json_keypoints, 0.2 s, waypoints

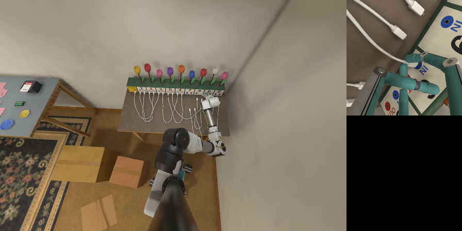R -120 -823 890, 16 -62 -77, 20 -74 64, 35, tips 0 54 154, 9 4 198, -8 3 198. Base. Head -72 66. Camera -13 -66 1991, 13 -38 -91, -95 -31 0
{"arm": {"points": [-139.9, -749.2, 982.5, -126.0, -802.9, 872.5, -115.0, -844.0, 907.9], "thumb": [0.0, 53.7, 154.5], "index": [8.6, 3.8, 197.8], "middle": [-8.5, 3.4, 197.7]}, "base": [0.0, 0.0, 0.000], "head": [-1.260, 1.151]}

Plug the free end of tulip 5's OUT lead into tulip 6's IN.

{"arm": {"points": [-135.4, -763.9, 985.6, -119.9, -823.6, 880.8, -112.1, -852.9, 906.1], "thumb": [0.0, 52.9, 154.0], "index": [-3.4, 3.6, 193.9], "middle": [3.5, 3.4, 193.9]}, "base": [0.0, 0.1, 0.000]}
